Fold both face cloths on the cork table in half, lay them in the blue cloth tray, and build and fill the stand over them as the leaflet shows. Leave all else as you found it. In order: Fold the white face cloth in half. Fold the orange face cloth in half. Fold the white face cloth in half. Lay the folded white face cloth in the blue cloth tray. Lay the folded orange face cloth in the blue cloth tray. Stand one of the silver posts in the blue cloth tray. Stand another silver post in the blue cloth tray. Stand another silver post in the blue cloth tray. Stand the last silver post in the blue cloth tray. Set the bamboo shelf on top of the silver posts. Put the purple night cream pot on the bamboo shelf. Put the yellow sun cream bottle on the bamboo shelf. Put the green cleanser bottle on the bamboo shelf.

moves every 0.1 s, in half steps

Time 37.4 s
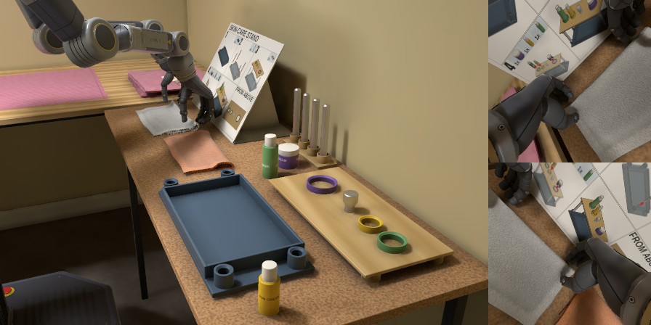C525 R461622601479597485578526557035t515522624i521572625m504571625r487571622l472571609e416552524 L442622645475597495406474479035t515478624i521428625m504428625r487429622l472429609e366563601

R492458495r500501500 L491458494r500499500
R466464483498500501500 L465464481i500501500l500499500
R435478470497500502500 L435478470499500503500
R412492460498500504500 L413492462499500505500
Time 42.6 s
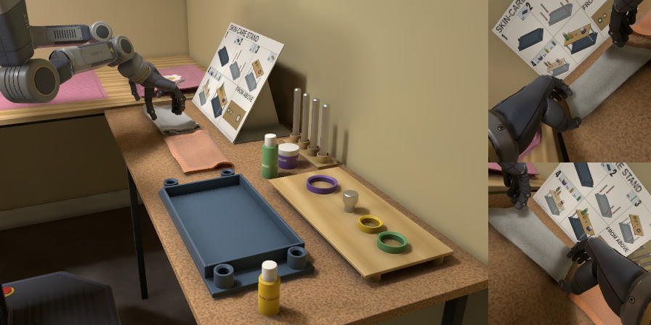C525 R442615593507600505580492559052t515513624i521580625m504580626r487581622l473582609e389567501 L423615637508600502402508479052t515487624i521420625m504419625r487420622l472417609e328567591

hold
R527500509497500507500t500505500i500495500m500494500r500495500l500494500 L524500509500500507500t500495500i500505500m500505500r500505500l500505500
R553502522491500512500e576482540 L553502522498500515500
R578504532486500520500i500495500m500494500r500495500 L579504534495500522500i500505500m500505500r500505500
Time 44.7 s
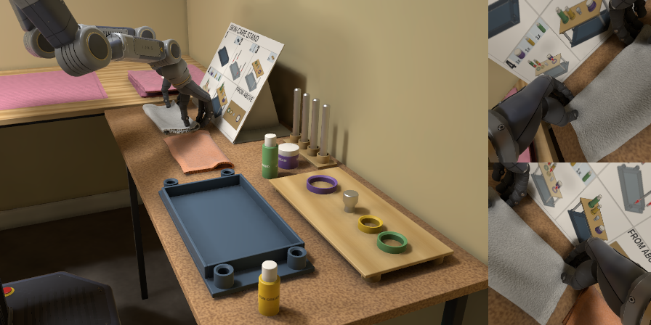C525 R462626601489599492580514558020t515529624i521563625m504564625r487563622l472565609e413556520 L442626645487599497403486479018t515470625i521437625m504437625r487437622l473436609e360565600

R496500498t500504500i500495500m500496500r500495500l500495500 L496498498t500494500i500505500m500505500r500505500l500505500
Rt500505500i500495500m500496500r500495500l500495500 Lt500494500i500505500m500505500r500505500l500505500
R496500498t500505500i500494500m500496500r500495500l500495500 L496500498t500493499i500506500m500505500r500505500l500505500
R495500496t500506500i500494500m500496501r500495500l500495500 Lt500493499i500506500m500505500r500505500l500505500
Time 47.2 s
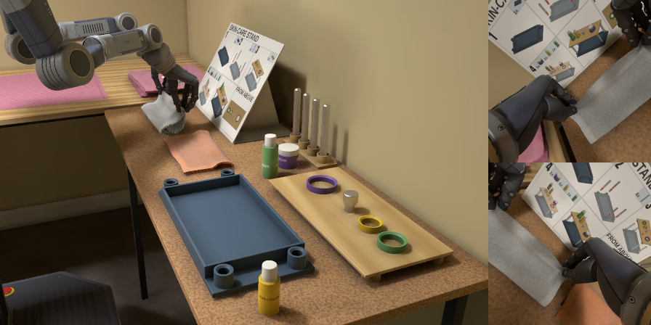C525 R455613598497600498581503559001t515536626i522552626m504553627r487547622l473549609e405562511 L435613643497600499402497479001t515463625i522447626m505448626r487453622l472451609e348568596

hold
R487480494 L490478495
R478458490 L482456490502502499500
R470440485501502497500 L476440487
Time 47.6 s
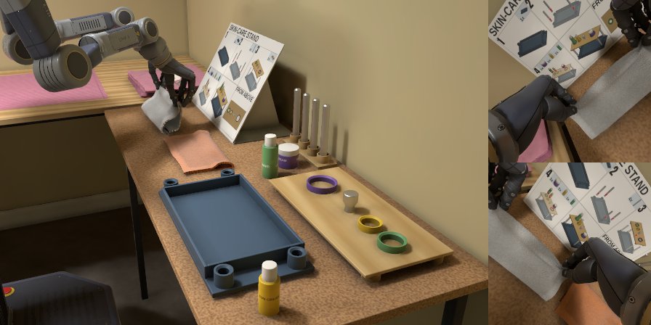C525 R452607597497600498581503558001t515536626i522552626m504553627r487547622l473549609e404563510 L433607642497600500402497480001t515463625i522447626m505448626r487453622l472451609e346568595

R466432483 L470432485501502497500
R464428482501502497500 L468426487501504497500
R464428482502502499500 L468426487499504498500
R466430483502502499500 L471430487
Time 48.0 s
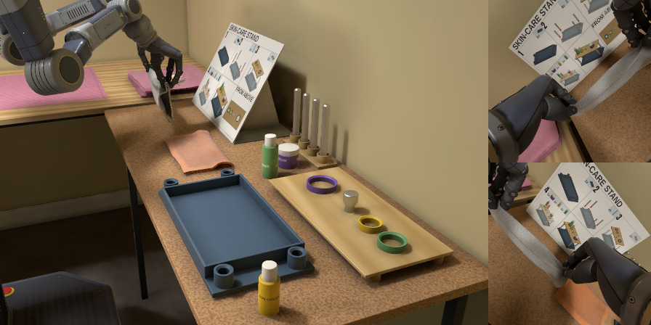C525 R445591594499600500582501557001t515536626i522552626m504553627r487547622l473549609e400564508 L426591639499600500402499482001t515463625i522447626m505448626r487453622l472451609e343568595

R470436485 L474436488499502498500
R475450490499502498500 L479450489
R481464493 L483464492500502500500
R490482495500502500500 L491480496
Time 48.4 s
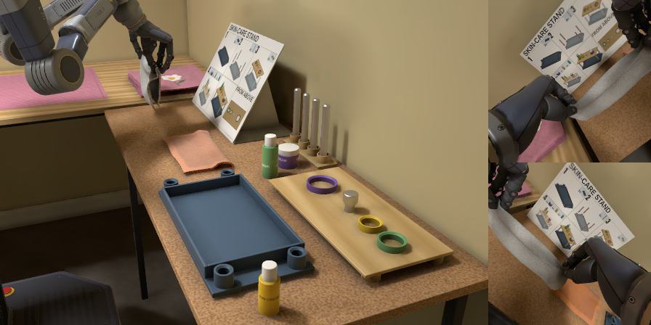C525 R440581592500600500583500556001t515536626i522552626m504553627r487547622l473549609e400564508 L422582637500600500401500483001t515463625i522447626m505448626r487453622l472451609e343568595

hold
hold
hold
hold
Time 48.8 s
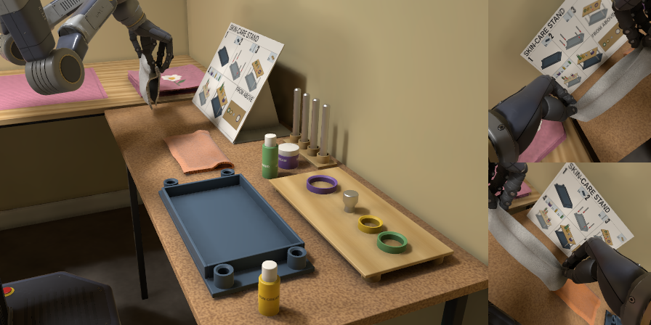C525 R440581592500600500583500555001t515536626i522552626m504553627r487547622l473549609e400564508 L422581637500600500401500483001t515463625i522447626m505448626r487453622l472451609e343568595

hold
L501498497
hold
hold
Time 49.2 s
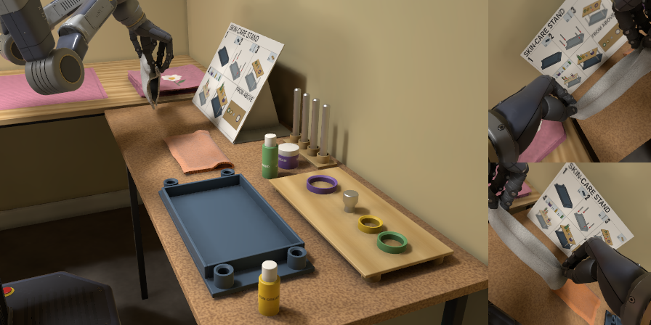C525 R440581592500600500583500555001t515536626i522552626m504553627r487547622l473549609e400564508 L423581637500600500401500483001t515463625i522447626m505448626r487453622l472451609e344568595

hold
hold
hold
B500498500
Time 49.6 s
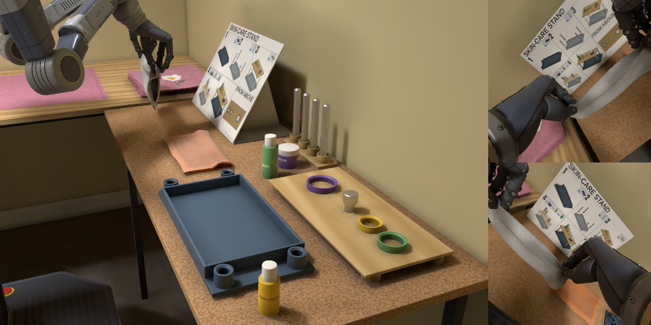C525 R440581592500600500583500555001t515536626i522552626m504553627r487547622l473549609e400564508 L423581637500600500401500483001t515463625i522447626m505448626r487453622l472451609e344568595

B501490500
B503478500
B504466500
R506500487 B505456500
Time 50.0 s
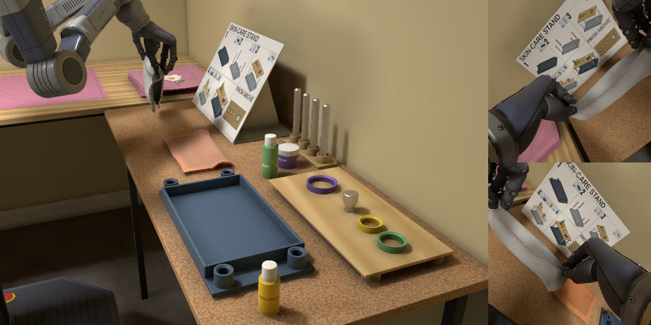C525 R445582583500600499583500555001t515536626i522552626m504553627r487547622l473549609e404564501 L428582628500600499401500483001t515463625i522447626m505448626r487453622l472451609e348568588

L503496489 B506448500
L500496496502500499500 B507441500
B508437500
B508436500
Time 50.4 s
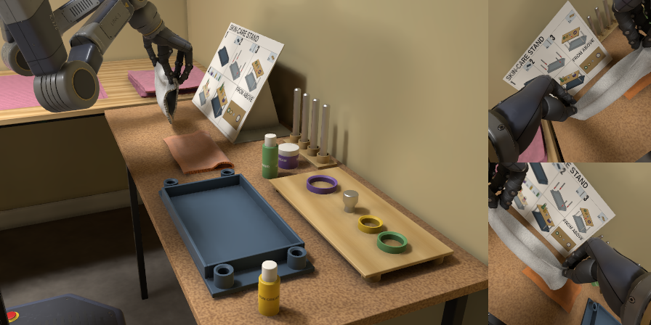C525 R458582559500600500583500555001t515536626i522552626m504553627r487547622l473549609e416564479 L441581604500600500401500483001t515463625i522447626m505448626r487453622l472451609e360568565

L497500499 B508437500
B507440500
B506446500
B505454500
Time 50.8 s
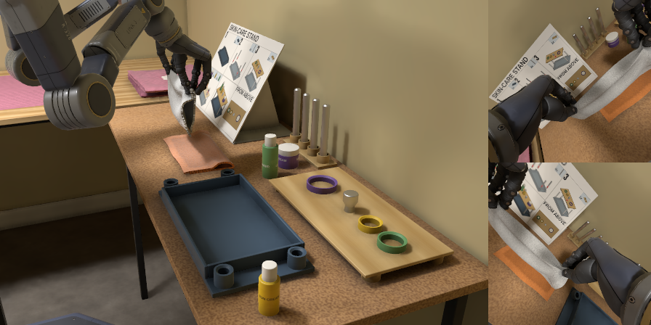C525 R471582536500600500583500555001t515536626i522552626m504553627r487547622l473549609e429564456 L453581581500600501401500483001t515463625i522447626m505448626r487453622l472451609e372568542

B504463500
B503473500
B502485500
R496498505
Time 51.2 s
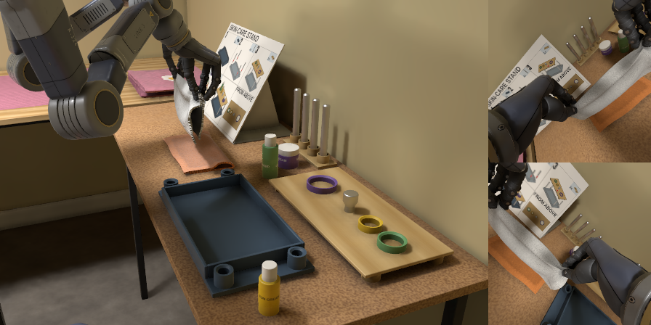C525 R476582527500600500583500555001t515536626i522552626m504553627r487547622l473549609e435564445 L458581572500600501401500483001t515463625i522447626m505448626r487453622l472451609e378568531

hold
hold
hold
hold
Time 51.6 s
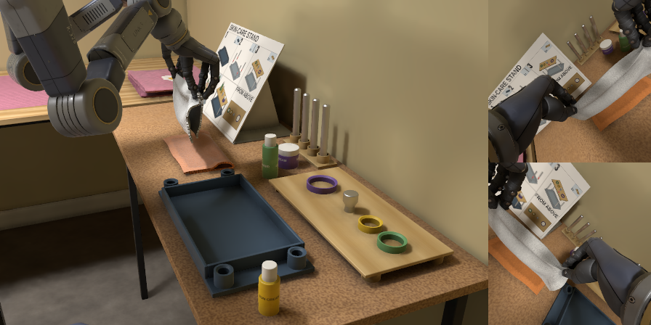C525 R475581529500600500583500555001t515536626i522552626m504553627r487547622l473549609e435564445 L457581574500600500401500483001t515463625i522447626m505448626r487453622l472451609e378568531

hold
hold
hold
hold
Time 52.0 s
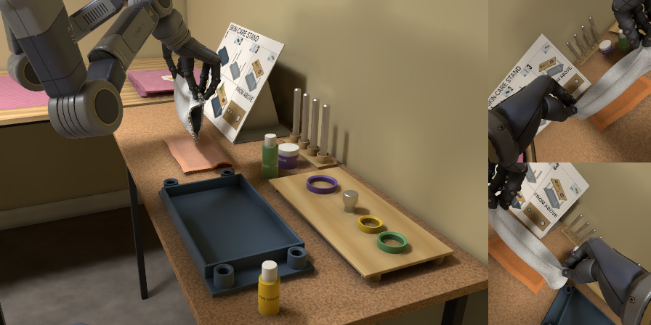C525 R475581528500600500583500555001t515536626i522552626m504553627r487547622l473549609e435564445 L457581573500600500401500483001t515463625i522447626m505448626r487453622l472451609e378568531

hold
hold
hold
hold
